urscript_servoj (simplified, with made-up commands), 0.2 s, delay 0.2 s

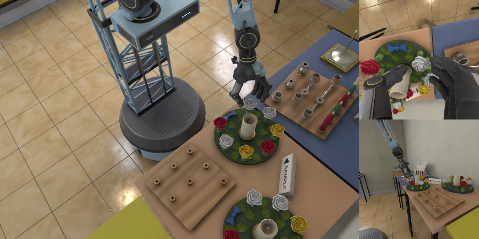R joints -16 31 -4 128 -36 9 -28, 626 85 912, 27 -7 -96, 26 97 0, 60, tips 0 -42 176, 30 40 178, 0 42 178, -30 39 178. Torso joints 543. Camera 999 -500 1825, -45 29 -84, 65 76 -9
servoj([-0.2763, 0.5375, -0.0771, 2.2292, -0.6222, 0.1500, -0.4846])
rq_move(154)
set_thumb([0.000, -0.042, 0.176])
set_index([0.030, 0.040, 0.178])
set_middle([0.000, 0.042, 0.178])
set_ring([-0.030, 0.039, 0.178])
set_torso([0.543])

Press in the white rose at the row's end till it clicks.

servoj([-0.2333, 0.4986, -0.0269, 2.2279, -0.6062, 0.1969, -0.5113])
rq_move(155)
set_thumb([0.000, -0.043, 0.176])
set_middle([0.000, 0.041, 0.178])
set_ring([-0.030, 0.040, 0.178])
